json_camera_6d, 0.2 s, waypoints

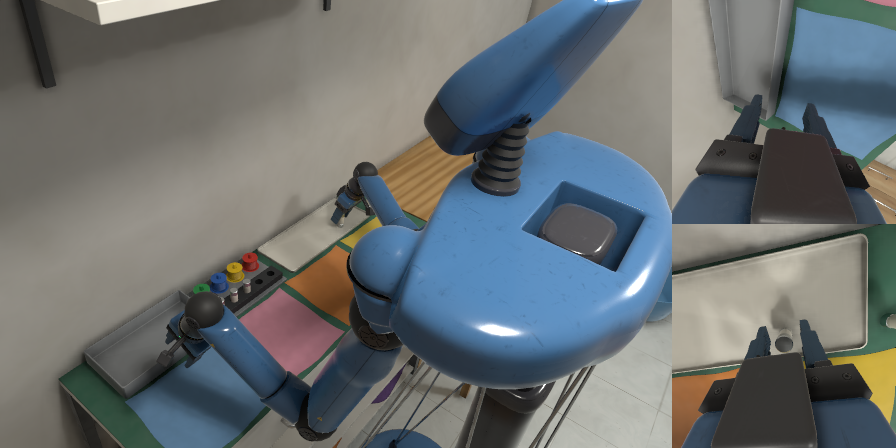R 14 -28 1818, -35 58 73, 61 -45 65, 44. L -353 288 1207, -42 53 74, 67 73 -14, 60. Base. Camera 1113, 7 -80 -60
{"right": {"position": [0.014, -0.028, 1.818], "rotation": [-0.708, -0.678, 0.200, 0.612, -0.446, 0.653], "gripper": 0.044}, "left": {"position": [-0.353, 0.288, 1.207], "rotation": [0.616, -0.437, 0.655, 0.669, 0.730, -0.142], "gripper": 0.060}, "base": [0.000, 0.000, 0.000]}

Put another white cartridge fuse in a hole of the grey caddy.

{"right": {"position": [0.014, -0.028, 1.818], "rotation": [-0.707, -0.680, 0.194, 0.610, -0.446, 0.655], "gripper": 0.037}, "left": {"position": [-0.353, 0.288, 1.207], "rotation": [0.616, -0.438, 0.655, 0.669, 0.730, -0.142], "gripper": 0.060}, "base": [0.000, 0.000, 0.000]}
